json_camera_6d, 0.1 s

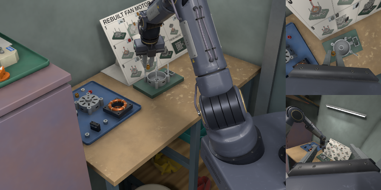R 449 -388 1149, -94 -9 33, 25 -84 48, 110. L 20 -126 1450, -4 65 76, 97 -16 19, 15. Base. Camera 857, -5 -82 -58
{"right": {"position": [0.449, -0.388, 1.149], "rotation": [-0.233, -0.537, -0.811, 0.248, -0.839, 0.484], "gripper": 0.110}, "left": {"position": [0.020, -0.126, 1.450], "rotation": [-0.245, -0.740, 0.627, 0.969, -0.163, 0.186], "gripper": 0.015}, "base": [0.000, 0.000, 0.000]}

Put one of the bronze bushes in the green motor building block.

{"right": {"position": [0.449, -0.388, 1.150], "rotation": [-0.233, -0.536, -0.812, 0.248, -0.840, 0.483], "gripper": 0.110}, "left": {"position": [0.048, -0.141, 1.464], "rotation": [-0.156, -0.705, 0.692, 0.988, -0.121, 0.099], "gripper": 0.009}, "base": [0.000, 0.000, 0.000]}
